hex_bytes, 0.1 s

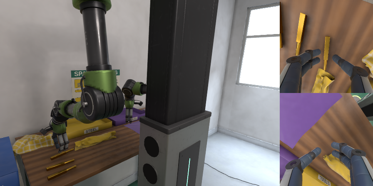R -56 391 1005, 0 100 0, 5 0 -100, 25, tips 0 -21 145, 12 20 146, -12 20 147. L -387 457 762, 0 100 0, -79 0 61, 28, tips 0 23 145, 12 -22 147, -12 -22 146. Base. Camera 1344, 1 21 98, 100 -4 0

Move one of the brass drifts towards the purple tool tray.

800800800800800800CE3800800800800800800800800800800800800800800800C72800800800800800800800800800800800800
